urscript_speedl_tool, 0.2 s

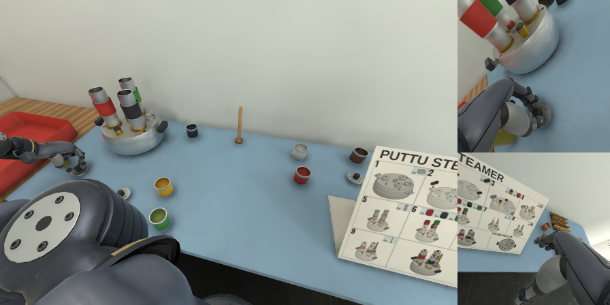R 565 273 -31, 0 100 0, 64 0 77, 96, tips 15 -12 123, 21 106 124, 4 106 125, -13 107 122, -28 104 102. L -546 511 435, 0 100 0, -41 0 -91, 12, tips 15 -32 124, 24 -59 126, 6 -59 125, -10 -40 66, -22 -39 59. Base. Head 40 45. Camera 538, 0 71 71, 100 0 0

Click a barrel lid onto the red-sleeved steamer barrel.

speedl(in_tool([0.000, 0.000, 0.000, 0.00, 0.00, 0.00]), a=5) # right
rq_move(0) # right
set_thumb([0.000, 0.000, 0.000]) # right
set_index([0.000, 0.000, 0.000]) # right
set_middle([0.000, 0.000, 0.000]) # right
set_ring([0.000, 0.000, 0.000]) # right
set_little([0.000, 0.000, 0.000]) # right
speedl(in_tool([0.000, 0.000, -0.030, 0.00, 0.00, 0.00]), a=5) # left
rq_move(255) # left
set_thumb([0.003, -0.010, -0.003]) # left
set_index([-0.002, 0.007, -0.002]) # left
set_middle([0.000, 0.005, -0.001]) # left
set_ring([0.000, 0.000, -0.005]) # left
set_little([0.002, -0.002, -0.005]) # left
set_base([0.000, 0.000, 0.00])
set_head([0.00, 0.00])
